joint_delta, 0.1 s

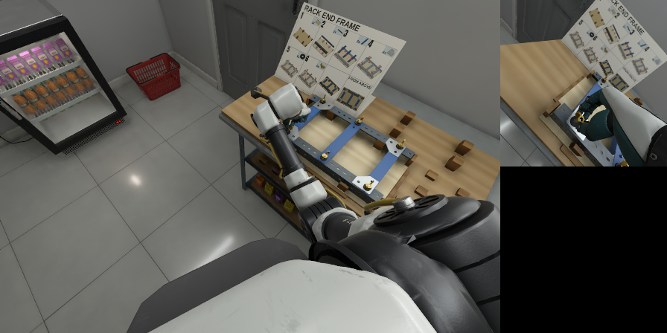R joints 17 13 92 -17 -86 52, 490 -393 112, -1 0 -100, 56 -83 0, 8, tips 14 35 124, 24 57 125, 6 58 125, -10 43 56, -22 42 51. Torso joints 440. Base. Head -26 57. Camera 55 -34 709, 48 -23 -84, -44 -90 0

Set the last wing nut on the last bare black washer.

R498499495499507502492t502515495i498492497m500494497r500500499l501499501 B500500500
